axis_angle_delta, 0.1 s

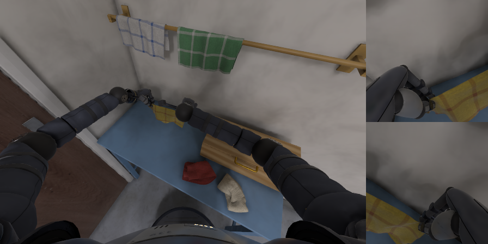R 629 -3 164, 26 12 -96, 92 -32 21, 0, tips 15 36 126, 20 49 125, 4 48 125, -13 47 122, -27 49 110. L 691 177 162, 13 -25 -96, -92 32 -21, 0, tips 15 -37 125, 21 -49 125, 4 -49 126, -13 -47 122, -28 -49 109. Base. Head 0 52. Camera 125 0 720, 61 0 -79, 0 -100 0

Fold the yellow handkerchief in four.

right position: 0.0 0.0 0.0; thumb: 0.2 2.0 -0.7; index: -0.1 -1.0 -0.4; middle: 0.0 -0.3 -0.2; ring: 0.0 0.0 0.0; little: 0.0 0.0 0.0
left position: 0.0 0.0 0.0; thumb: 0.2 -2.1 -0.8; index: -0.2 1.1 -0.5; middle: 0.0 0.7 -0.4; ring: 0.0 -0.1 0.0; little: 0.0 -0.1 0.0
base: 0.0 0.0 0.0
